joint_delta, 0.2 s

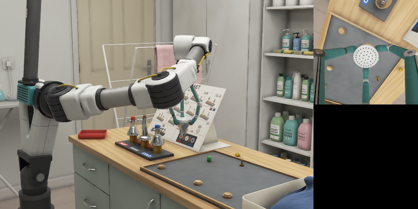R joints 117 65 -90 97 -78 108 -141, 491 -322 1054, -1 0 -100, 100 -8 -1, 50, tips 0 -31 199, 28 16 199, -27 16 199. Torso joints 273. Base. Camera -576 -1606 1430, 58 79 -18, 81 -59 -1

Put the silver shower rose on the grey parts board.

R489574497458452504511485t500519495i476485492m523484492 B500500500
